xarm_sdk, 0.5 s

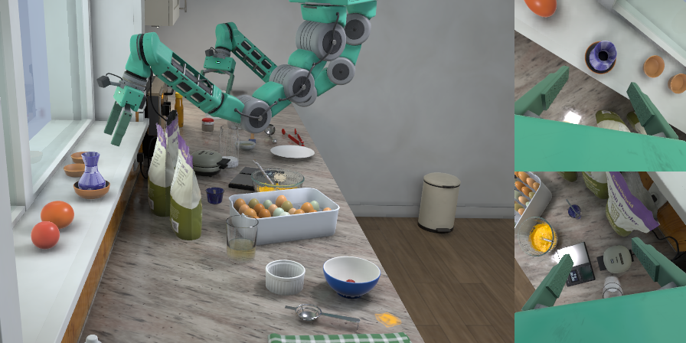R 476 -19 343, -1 50 -87, 100 5 1, 104. L 406 751 367, 28 27 -92, 69 -73 0, 104. Base. Camera -508 2079 810, 33 -89 -32, -93 -37 4
right.set_servo_cartesian([476.0, -19.4, 343.1, 179.1, -30.0, 93.5])
right.set_gripper_position(850)
left.set_servo_cartesian([405.6, 751.3, 367.5, -179.9, -22.7, 43.5])
left.set_gripper_position(846)
base.move(0.0, 0.0, 0.0)

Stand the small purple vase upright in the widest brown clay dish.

right.set_servo_cartesian([476.0, -19.4, 343.3, 179.0, -30.0, 93.5])
left.set_servo_cartesian([385.7, 732.6, 374.1, -180.0, -22.1, 43.5])
base.move(0.0, -0.1, 0.0)
